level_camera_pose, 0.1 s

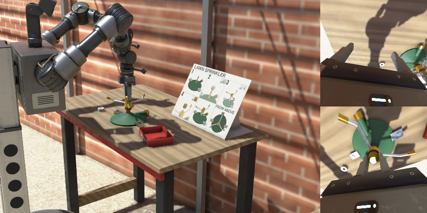R -162 653 2113, 0 100 0, 39 0 -92, 29. L -198 593 2438, 0 100 0, 43 0 -90, 110. Base. Camera 1619, 0 32 95, 100 0 0
R459663778500600500539500408029 L450648859500600500543500410110 B500500500

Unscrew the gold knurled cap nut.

R459663778500600500539500408000
